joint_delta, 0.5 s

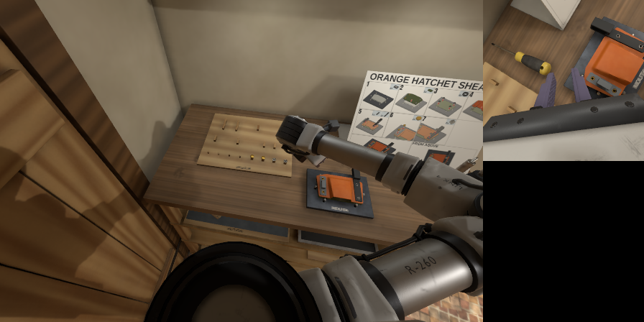R joints 84 96 -104 124 -130 87 110, 660 -284 97, 27 -56 -78, -90 -43 0, 27. Torso joints 657. Base. Camera 244 -6 640, 61 -5 -79, -9 -100 0

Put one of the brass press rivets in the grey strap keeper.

R472507468575431300285499 B500500500
